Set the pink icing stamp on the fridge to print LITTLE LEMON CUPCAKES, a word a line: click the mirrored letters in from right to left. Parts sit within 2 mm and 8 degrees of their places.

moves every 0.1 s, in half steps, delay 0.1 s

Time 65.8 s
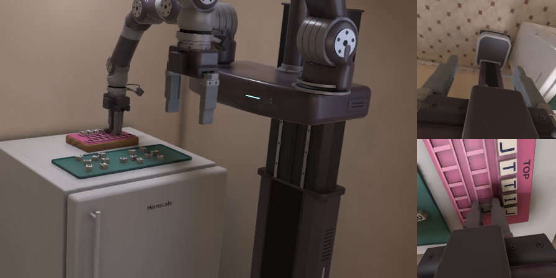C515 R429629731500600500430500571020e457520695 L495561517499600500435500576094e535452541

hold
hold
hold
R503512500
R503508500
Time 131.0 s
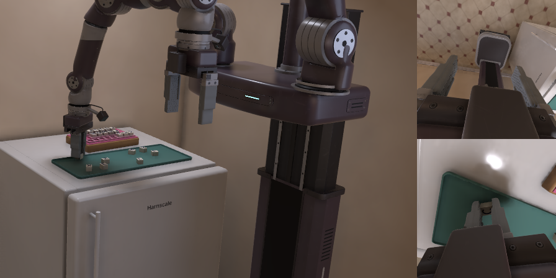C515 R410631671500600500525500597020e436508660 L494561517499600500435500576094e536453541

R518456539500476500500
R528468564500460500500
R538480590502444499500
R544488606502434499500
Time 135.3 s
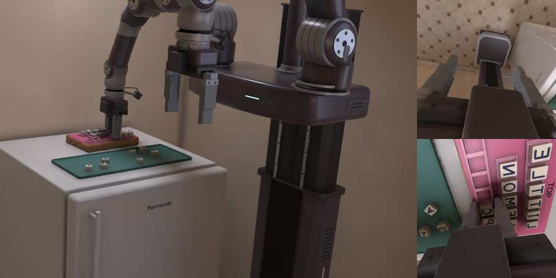C515 R429630717500600500429500571028e455513690 L494561517499600500435500576094e536453541

R503480498
R503466498500500500508
R510468490500492500500
R524482476500482500500
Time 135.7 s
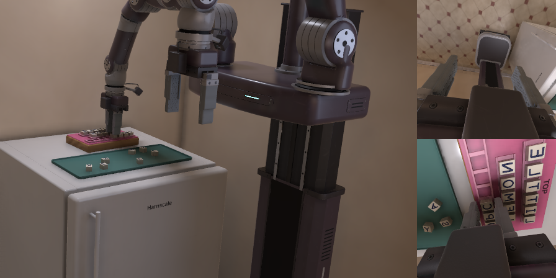C515 R431625716500600500427500568036e455508689 L495561517499600500435500576094e536453541

R546494455500466500500e506466498 Le500502500
R567500439500452500500
R573506431500446500500
R567508436500450500500
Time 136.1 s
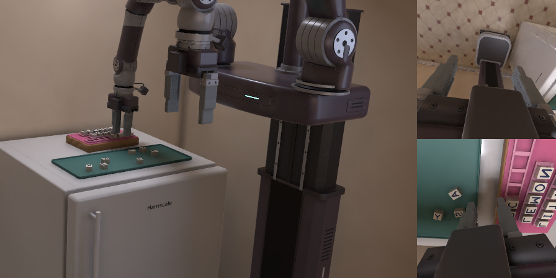C515 R441625706499600500410499544036e457501688 L495561517499600500435500576094e536453541

R549508453499464498500
R532506469499476498500
R514502486
R506500495
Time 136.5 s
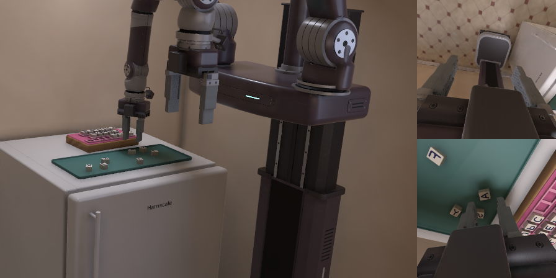C515 R449626698500600500404500526036e459501687 L495561517499600500435500576094e536453542

R502498499500500500500
hold
R502500499
R503512500
R503526500
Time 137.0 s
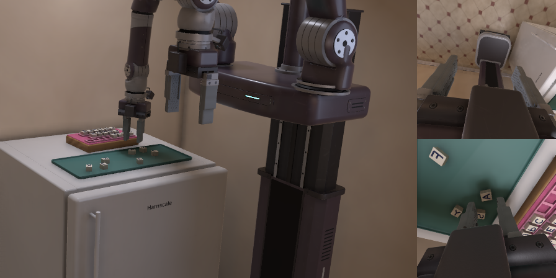C515 R449627698500600500403500526036e459502687 L495561517499600500435500576094e536453542

R502536499500498500500
R502536499
R502526499
R503514500
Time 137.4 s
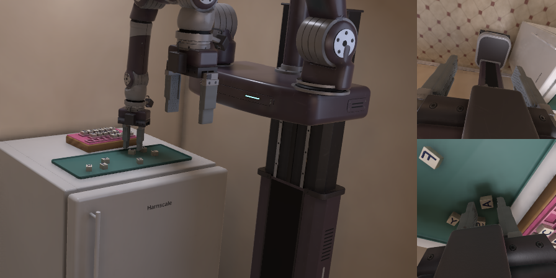C515 R449635698500600500403500525036e458508689 L495561517499600500435500576094e536453542

R502506499
hold
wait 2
R503498500500500500464
hold
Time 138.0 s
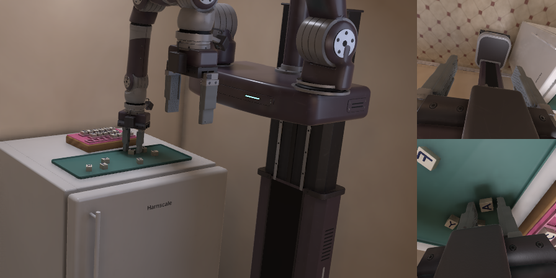C515 R449636699500600500403500525036e458509689 L495561517499600500435500576094e536453542

R502498499
hold
hold
hold
hold
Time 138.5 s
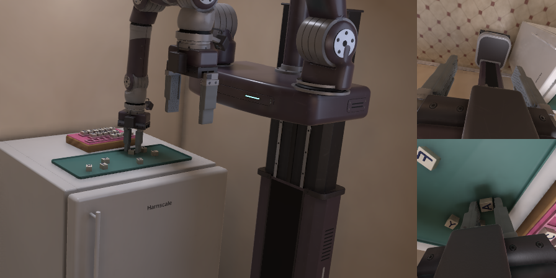C515 R449636698500600500403500525020e458509689 L495561517499600500435500576094e536453542

hold
R502486499
R502466499
R502452499500506500500
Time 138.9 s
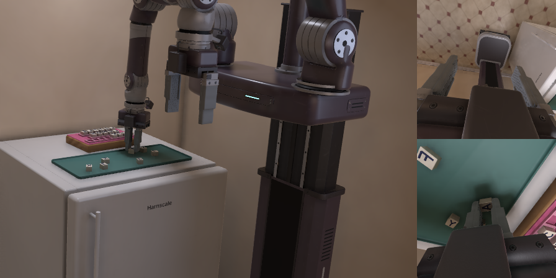C515 R449633698500600500403500525020e458506688 L495561517499600500435500576094e536453542

R498450501500516500500
R494458505500534500500
R489468509500556500500
R483480511500578500500
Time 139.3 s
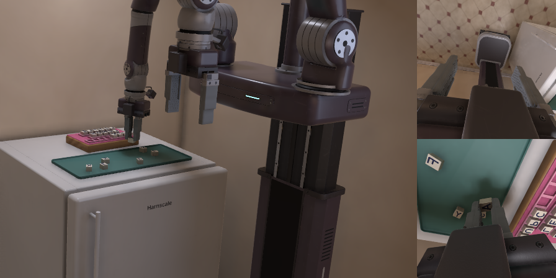C515 R448624699500600500412500548020e459499687 L495561517499600500435500576094e536453541

R482488512500592500500
R479494512500600500500
R479498512498602501500
R478498515500604503500
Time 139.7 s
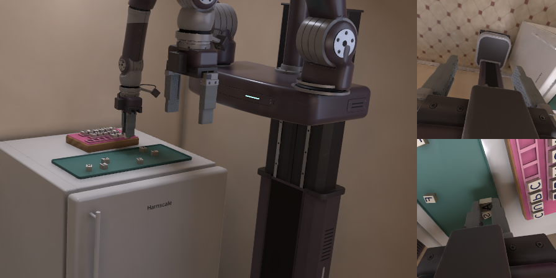C515 R443623702501600500463500593020e457499686 L495561517499600500435500576094e536453542

R478498515501604502500
R479498512500602500500
R479498512498602501500
R480498513500604503500
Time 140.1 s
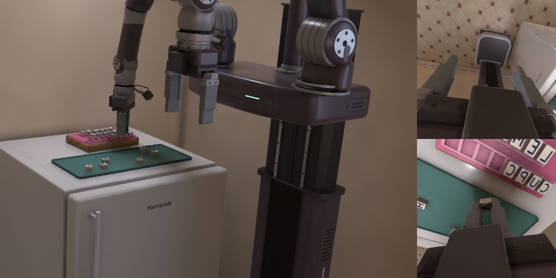C515 R437623706500600500544500590020e456501686 L495561517499600500435500576094e536453541

R478498515501604502500
R478498515500604500500
R478498515498604501500
R479498512500602503500
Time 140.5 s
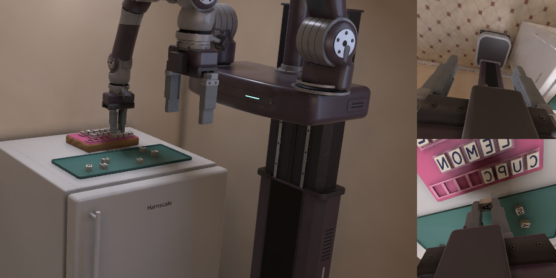C515 R433623709500600500593500536020e454503686 L495561517499600500435500576094e536453541

R479496512501602502500
R479498512501604502500
R480500513498604501500
R480502513500596503500
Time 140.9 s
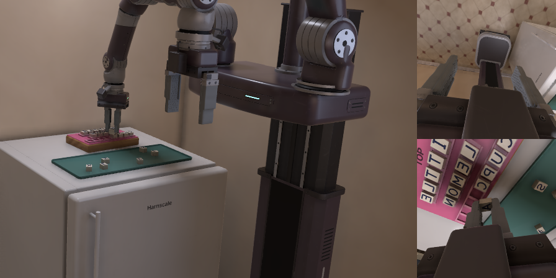C515 R428623711500600500596500472020e453505686 L495561517499600500435500576094e536453541

R483504511501582502500
R488502507501562502500
R494500505500540500500
R497498502500522500500
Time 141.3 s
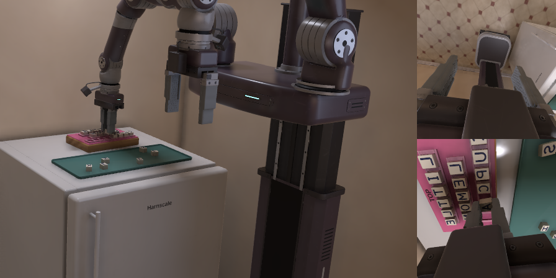C515 R425624713500600500573500432020e452508686 L495561517499600500435500576094e536453541

hold
hold
R503500500500500500500
hold
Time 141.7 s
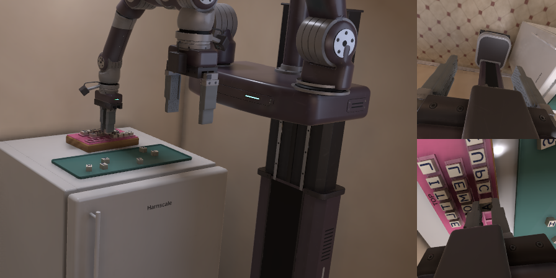C515 R425624713500600500570500429020e452508686 L495561517499600500435500576094e536453541

hold
R504506499
R504516499
R504518499
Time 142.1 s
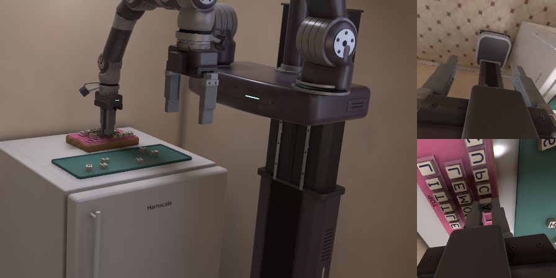C515 R425626713500600500570500429020e452510687 L495561517499600500435500576094e536453541

R501512502
R502510499
R502508499
R503506498
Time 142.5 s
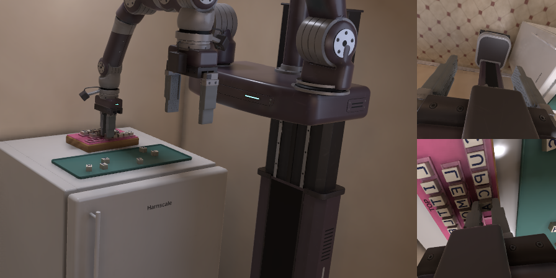C515 R425629713500600500570500429020e452512687 L495561517499600500435500576094e536453541

R503504500
hold
hold
hold
R503506500
